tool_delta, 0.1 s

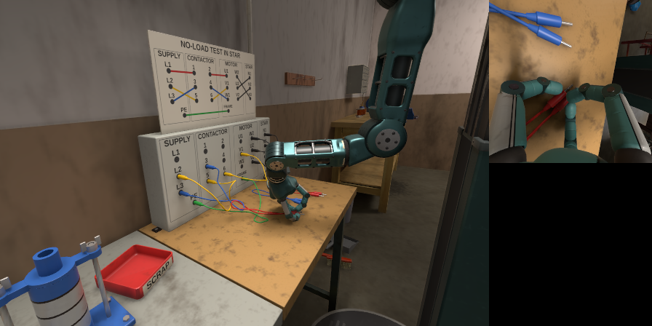R 170 373 690, 53 85 5, 50 -26 -82, 16, tips 0 -23 138, 2 1 131, -21 12 138. Base. Camera 381, -1 27 96, 100 4 0

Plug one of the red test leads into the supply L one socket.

R507504487500500500525t500492499i521512505m492505500 B500500500
